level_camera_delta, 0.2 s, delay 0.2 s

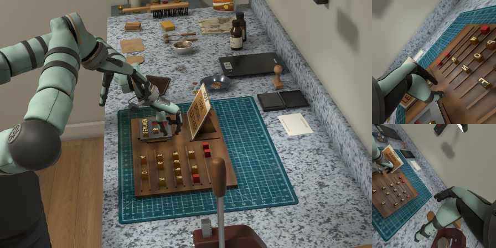R -181 626 1247, 0 100 0, 96 0 27, 81, tips 13 -10 103, 18 89 104, 3 90 105. L -101 889 1541, 0 100 0, -99 0 -10, 10, tips 12 -23 104, 13 -55 106, 5 -36 59. Base. Camera 952, -3 49 87, 100 6 0

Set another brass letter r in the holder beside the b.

R499500500500500500500 L548502442499501500501t500500500i499501500m500499502
